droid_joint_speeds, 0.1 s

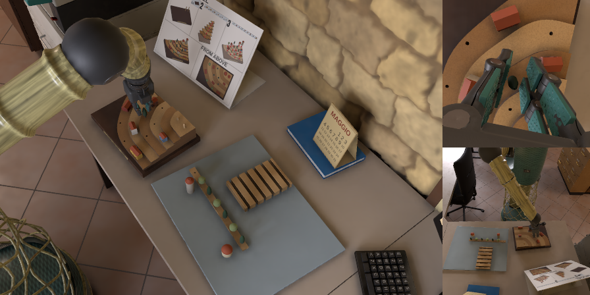R joints 116 6 37 100 -54 -27 -28, 707 98 97, 3 25 -97, 100 -1 3, 22. Torso joints 650. Base. Camera 427 -886 1217, 30 51 -81, 86 -51 0

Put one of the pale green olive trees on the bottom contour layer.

[0.03, 0.20, 0.18, 0.05, -0.17, -0.22, 0.08, 0.80, -0.003, 0.000, 0.000, 0.00]
